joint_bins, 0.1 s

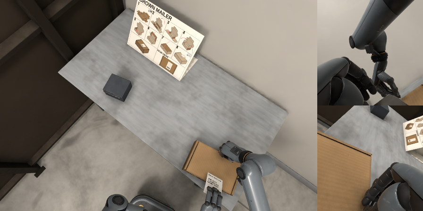R joints 53 41 -41 83 76 -75 -25, 650 -130 901, -6 -13 -99, 42 90 -14, 0, tips 15 39 122, 24 51 124, 6 50 124, -13 51 121. L joints 32 9 -77 103 -55 -91 82, 468 -124 963, 77 1 -64, -64 0 -77, 20, tips 17 -26 124, 25 -64 124, 6 -63 124, -14 -62 121. Torso joints 628. Base. Camera 461 141 1827, 29 12 -95, 43 -90 1

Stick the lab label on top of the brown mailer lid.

128 130 130 130 130 126 127 0 128 128 128 128 128 128 128 128 128 128 128 128 130 128 129 127 127 129 127 46 128 128 128 128 129 128 128 129 128 128 129 128 128 128 128 128
